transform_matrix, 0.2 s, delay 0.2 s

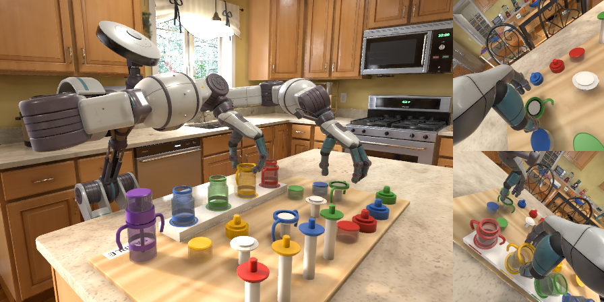R 657 49 136, -1 -1 -100, 99 17 -1, 53, tips 22 20 153, 34 94 155, 9 93 154. L 869 260 103, 0 0 -100, -100 2 0, 79, tips 22 -8 153, 33 -107 155, 9 -107 155. Base. Camera 1218 -667 373, -65 73 -21, 74 67 0
right matrix: -0.165 0.986 -0.012 0.657 0.986 0.165 -0.007 0.049 -0.005 -0.013 -1.000 0.136; gripper: 0.053; thumb: 0.022 0.020 0.153; index: 0.034 0.094 0.155; middle: 0.009 0.093 0.154
left matrix: -0.017 -1.000 -0.002 0.869 -1.000 0.017 -0.003 0.260 0.003 0.001 -1.000 0.103; gripper: 0.079; thumb: 0.022 -0.008 0.153; index: 0.033 -0.107 0.155; middle: 0.009 -0.107 0.155
base: 0.000 0.000 0.000

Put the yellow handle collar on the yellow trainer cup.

right matrix: -0.165 0.986 -0.011 0.657 0.986 0.165 -0.007 0.050 -0.005 -0.012 -1.000 0.127; gripper: 0.039; thumb: 0.022 0.036 0.151; index: 0.033 0.086 0.154; middle: 0.009 0.085 0.152
left matrix: -0.017 -1.000 -0.002 0.869 -1.000 0.017 -0.003 0.260 0.003 0.002 -1.000 0.103; index: 0.033 -0.108 0.155
